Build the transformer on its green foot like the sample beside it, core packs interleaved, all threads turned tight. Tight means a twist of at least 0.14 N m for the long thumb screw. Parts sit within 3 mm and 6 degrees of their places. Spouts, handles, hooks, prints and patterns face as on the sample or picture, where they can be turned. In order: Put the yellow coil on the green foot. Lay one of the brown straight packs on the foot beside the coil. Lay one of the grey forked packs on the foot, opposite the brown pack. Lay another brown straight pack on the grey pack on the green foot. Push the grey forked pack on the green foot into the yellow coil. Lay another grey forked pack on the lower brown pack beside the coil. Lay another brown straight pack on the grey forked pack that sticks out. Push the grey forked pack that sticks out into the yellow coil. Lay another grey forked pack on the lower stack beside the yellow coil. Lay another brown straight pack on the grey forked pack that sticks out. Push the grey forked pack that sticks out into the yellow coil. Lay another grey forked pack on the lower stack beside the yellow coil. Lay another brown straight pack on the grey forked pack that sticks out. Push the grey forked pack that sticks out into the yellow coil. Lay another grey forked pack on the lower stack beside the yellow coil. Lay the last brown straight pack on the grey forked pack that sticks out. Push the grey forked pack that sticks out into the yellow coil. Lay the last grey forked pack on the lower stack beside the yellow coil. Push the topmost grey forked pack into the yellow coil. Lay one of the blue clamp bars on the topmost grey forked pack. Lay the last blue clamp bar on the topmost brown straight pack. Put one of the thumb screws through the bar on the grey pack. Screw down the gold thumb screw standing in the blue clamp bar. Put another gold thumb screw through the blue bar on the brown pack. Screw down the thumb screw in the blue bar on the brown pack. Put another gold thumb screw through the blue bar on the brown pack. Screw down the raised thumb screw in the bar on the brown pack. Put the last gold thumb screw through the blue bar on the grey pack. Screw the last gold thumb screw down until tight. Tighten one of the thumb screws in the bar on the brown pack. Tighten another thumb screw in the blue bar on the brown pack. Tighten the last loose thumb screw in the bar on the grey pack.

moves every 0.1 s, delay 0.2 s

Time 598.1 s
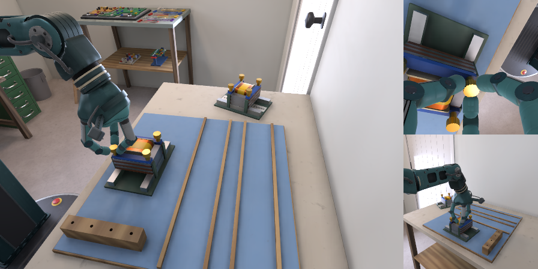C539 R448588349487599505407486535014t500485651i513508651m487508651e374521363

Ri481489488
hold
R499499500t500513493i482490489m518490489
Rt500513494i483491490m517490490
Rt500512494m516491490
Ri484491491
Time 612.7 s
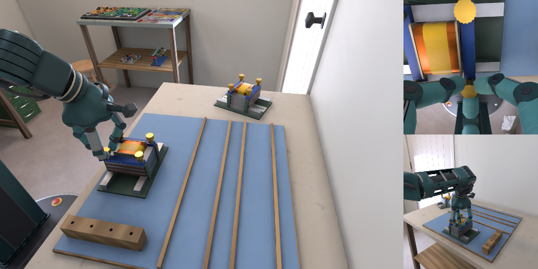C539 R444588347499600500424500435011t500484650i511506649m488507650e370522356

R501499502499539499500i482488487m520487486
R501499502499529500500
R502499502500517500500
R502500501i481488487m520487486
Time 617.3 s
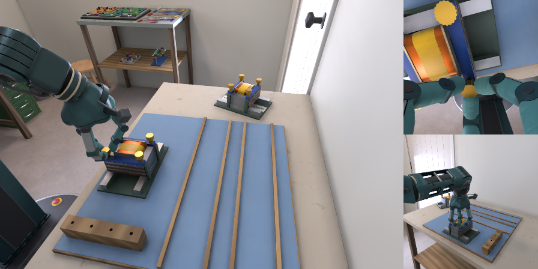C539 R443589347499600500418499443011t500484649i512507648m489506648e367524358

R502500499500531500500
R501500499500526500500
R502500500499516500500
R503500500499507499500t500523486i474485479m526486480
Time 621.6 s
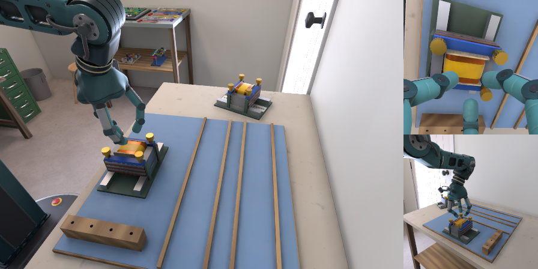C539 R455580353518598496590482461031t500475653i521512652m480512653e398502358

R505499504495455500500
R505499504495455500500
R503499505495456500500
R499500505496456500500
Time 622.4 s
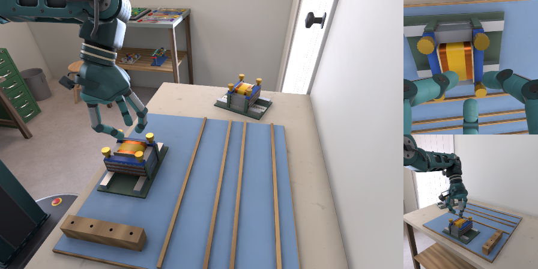C539 R456580357516598506568484572031t500475653i521512652m480512653e394507367

R489500506499455504500
R488500506499456504500
R488501505499456503500
R490502505500455503500
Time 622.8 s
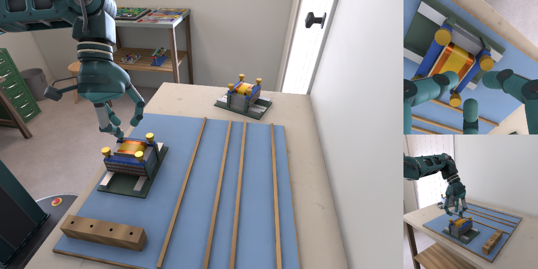C539 R452580359505599511504489599031t500475653i521512652m480512653e385515370

R492502505501455503500
R494502504501456503500
R496503504500456502500
R499505504500458501500
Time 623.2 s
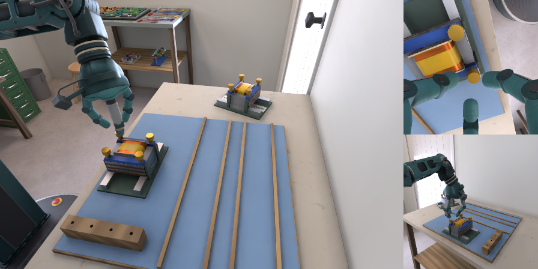C539 R448580361494599511445488582031t500475653i521512652m480512653e377520369

R500507503501467501500
R500507501501478501500
R500504500500488500500
hold
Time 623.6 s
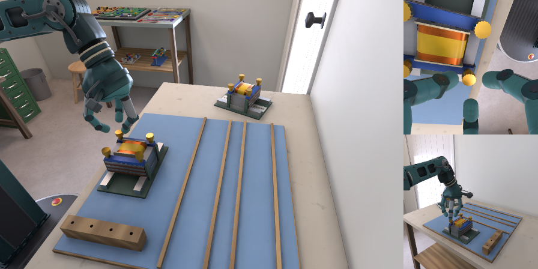C539 R447583363487599506411486543031t500475653i521512652m480512653e373522368

R500500500
hold
R499501500t500503500i498499500m502499500
R499504500t500504498i496498498m504497498
R500507500t500503500i498499500m502499500
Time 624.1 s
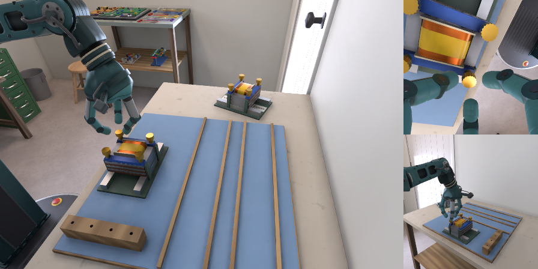C539 R447583363487599505408486537031t500475653i521512652m480512653e373522368

R500508500t500504499i496498499m504498499
R500508500t500507498i492495497m508495497
R500506500t500499500i501500500m499500500
R500504500t500497501i503502501m497502501
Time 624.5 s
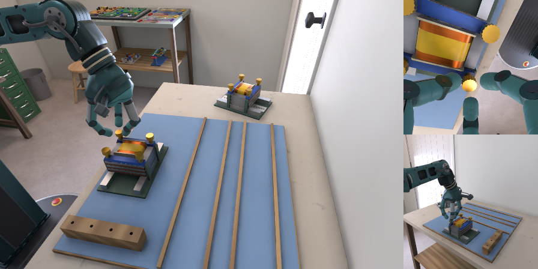C539 R447586363487599505408486537024t500479652i518510652m482510652e373522368

R500502500m495503502
hold
hold
Rt500504500i497498500m504498500
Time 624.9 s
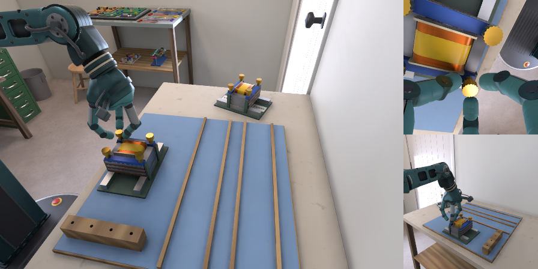C539 R447588363487599505408486537024t500480652i518510652m482510652e373522368

R500501500
Rt500505500m504497500
Ri496498500m503498500
Rt500503499i497498499m504498498
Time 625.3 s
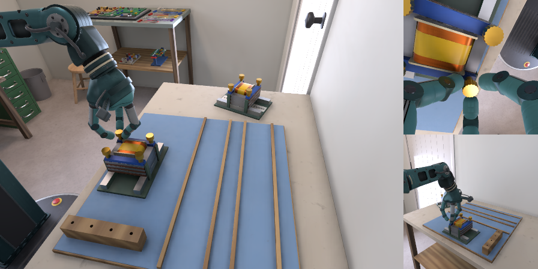C539 R447588363487599505408486537019t500483652i516509652m484509652e373522368

Rt500506497i492495496m509495495
Rt500507496i492495495m510494494
Rt500508496i491495495m510494494
Ri492495496m510494495
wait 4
R500499500
hold
hold
R500499500501524500500
R499499500501549500500
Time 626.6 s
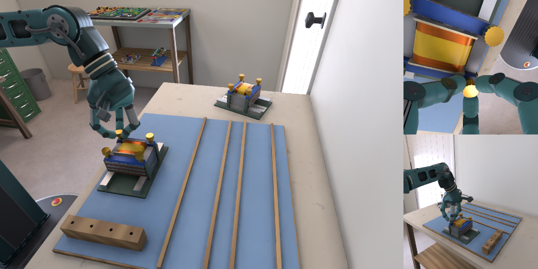C539 R447588363487599505408486537013t500485652i513507651m487508652e373522368

R499499499500561500500t500508497m510494495
R499499499499561501500t500509496i490494494m511493494
R499499500499561501500t500511495i488493493m513492492
R499499500500561500500i488492493m514491492
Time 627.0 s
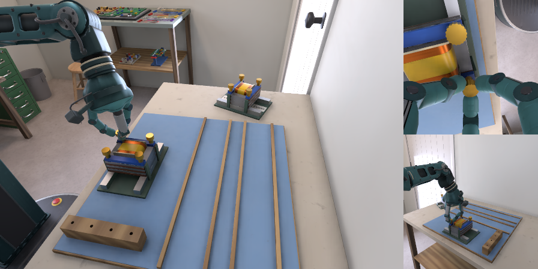C539 R447588363493599513449485585013t500485652i513507651m487508652e376521369

R499499500500561500500
R499499500500561500500m513492492
R499499501500562501500
R499499501500562501500
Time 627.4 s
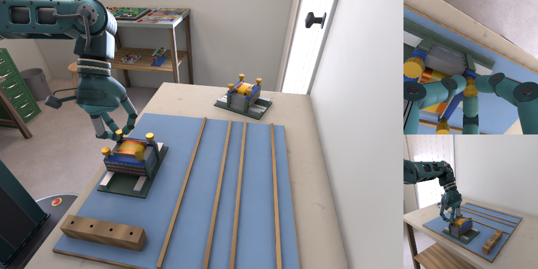C539 R447588363503599514522485597013t500485652i513507651m487507652e384516370

R500499501500561501500
R500499501500561500500
R500499501500561500500
R500498501500561500500
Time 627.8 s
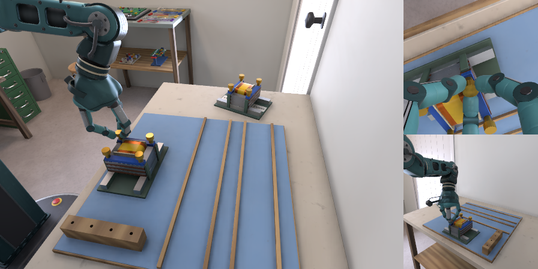C539 R447588363512599507588486545012t500485652i512507651m487507652e392509368

R500499501500561500500
R501499501500561500500
R501498500500561500500
R501499500500561500500
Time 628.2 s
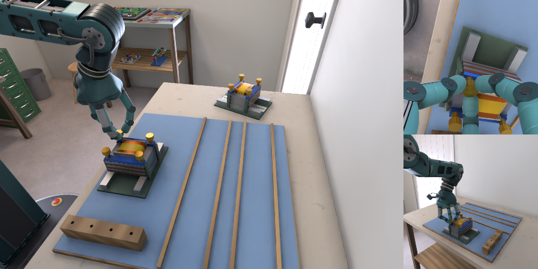C539 R447588363512599493587486453012t500485652i512507651m487507652e393509365

R501499500500562499500
R501499500500562499500
R501499500500561500500
R501499499500561500500t500507497i493495496m509494495
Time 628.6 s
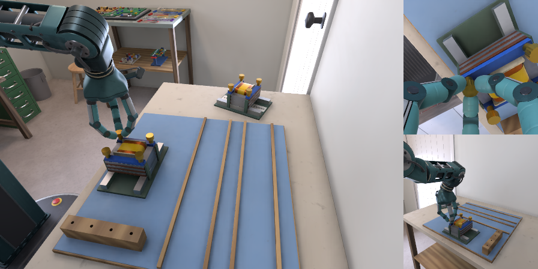C539 R447588363502599486519486403012t500485652i512507651m487507652e386514362

R500499499500561500500i493495496m509493495
R500499499499561499500i493495496m509493495
R500499499499561500500t500508496i492494495m510493494
R500499499500558500500t500506497i495496497m507495496
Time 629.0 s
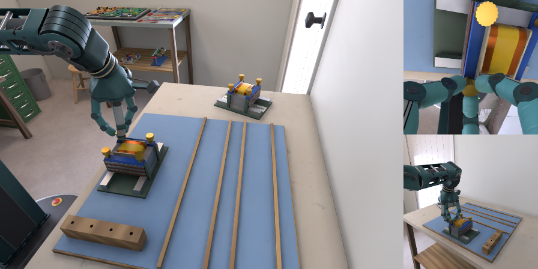C539 R447588363491599489447486416013t500485652i513507651m487508652e378519363

R500499500500543499500t500502499i498499499m502498499
R500499500500526499500t500499500i501500500m499500500
R500500500500511500500i501501500
Rt500498500i502501500m499501500
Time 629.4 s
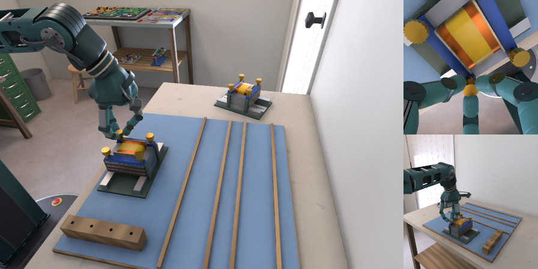C539 R447588363486599497404486477014t500485652i513507651m486508652e373522366

Rt500497500i502501500m498501499
Rt500494500i505503500m495503499
Rt500494501i505503501m494503500
R500500501i505503501
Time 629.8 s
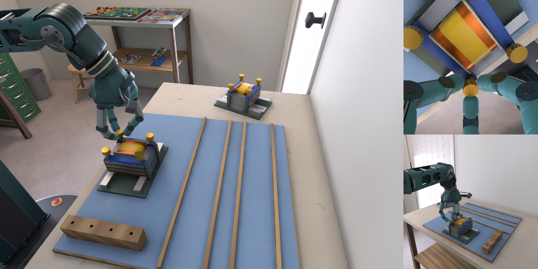C539 R447588363486599499402486486019t500482652i515509651m484509652e373522366

R499500501500498500500t500498500
R499500501500493499500
R499500500500484499500t500499500
R499500500500469498500
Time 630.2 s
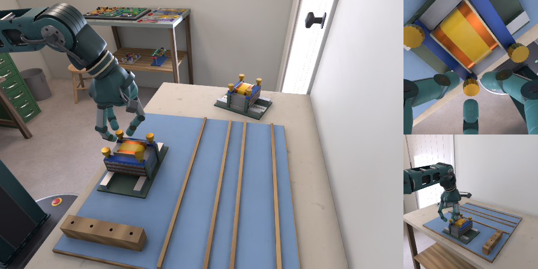C539 R447588363486599498402486484030t500477653i520512652m479512652e373522366

R499499500501456497500t500502500i498499500m503499500
R499500500502450497500t500504499i496498499m504498499
R500500499503449498500t500501500i499500500m501500500
R500500499504449498500t500502499i497498499m503499499
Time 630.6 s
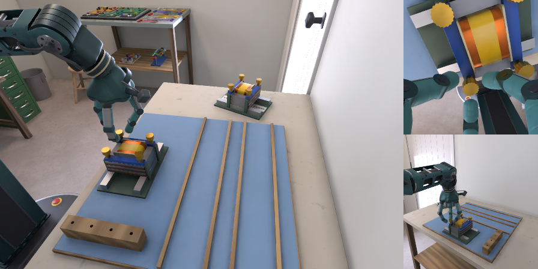C539 R447587363491599493420489441029t500477653i520511652m480512652e372522365

R500500499504449498500t500506498i493496497m508496497
R500501499504449499500t500501500i500500501m500500501
R501501499504449500500t500502499i497498499m503498499
R501501499504450501500t500505498i493496497m506496497
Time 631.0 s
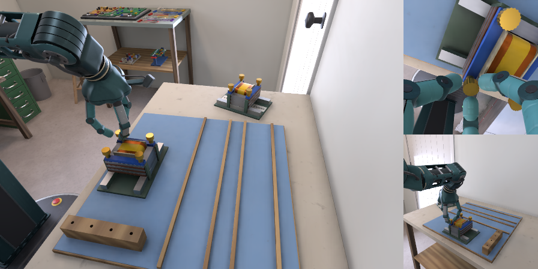C539 R447588363499600495480495402019t500482651i515509651m485509651e378519361

R501501500503455501500t500511495i486492492m514492492
R500500501502473501500t500510496i487493493
Rt500507497i490494495m509495496
Rt500508497i489494494m511494495
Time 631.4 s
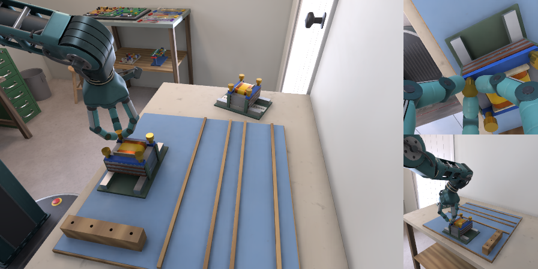C539 R447588363500600499544499410013t500484650i513507650m488507650e393508358

R499500501500500500500m511494494
Ri488493494
Rt500508496
R500500501500503500500t500513493i483490489m516491489
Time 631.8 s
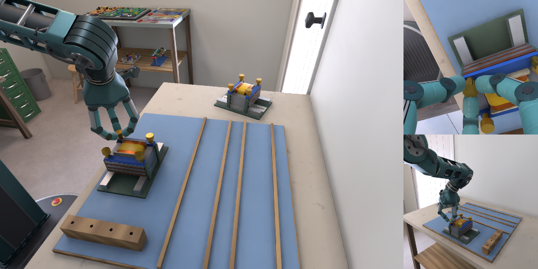C539 R447588363500600500547500412013t500485651i513507650m488507650e395506358

R499501501500514500500t500521487i473485479m526485480
R499501501500527500500t500523486i472484477m528484478
R500501501500540500500i472484478
R500500501500550500500t500522487
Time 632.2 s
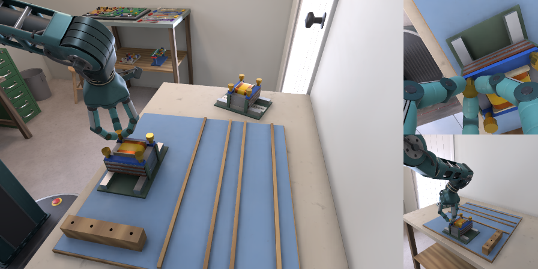C539 R447588363500600500535500406011t500486650i512507650m488507650e394507358

R500500501500554499500m527485479
R500500500500555499500
R500500500500555500500
R500500500499555500500
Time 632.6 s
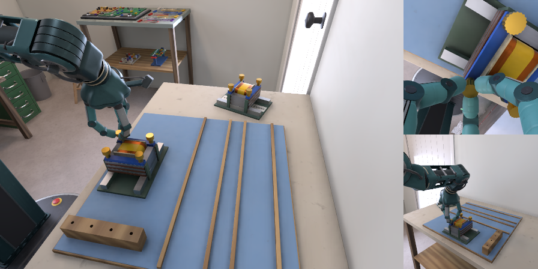C539 R447588363499600500468500405011t500485650i512507650m489507649e380518359

R500500500499555499500
R500500500500552499500
R500500500500541499500
R501500500500528499500
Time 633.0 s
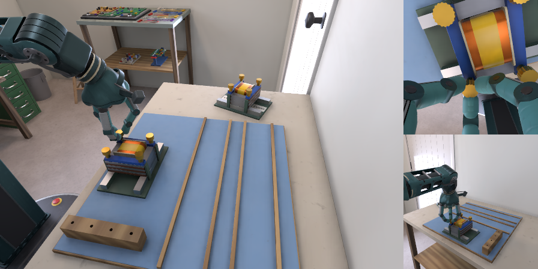C539 R447588363499600500411499454011t500485650i512507650m489507649e368524364

R501500501500515500500
Rt500523486i474485479
hold
hold
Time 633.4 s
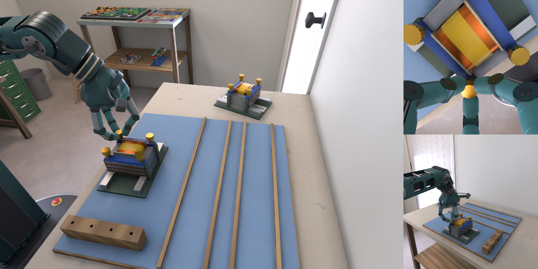C539 R447588363500600500401500486011t500485650i511506650m488507650e364526366

Rt500516492i482490488m519489488
R501500501t500504499i495497498m505497498
Rt500499500i501500500m499500500
Rt500499500
Rt500498499i501501499m499501499
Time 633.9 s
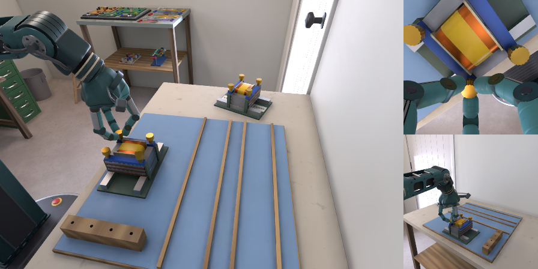C539 R447588363500600500401500486012t500484651i511507650m488507650e364526366

Rt500498499i501501499m499501499
Rt500492500i507504500m493504500
Rt500492502i510506502m490506502
Rt500492502i510506502m492505502
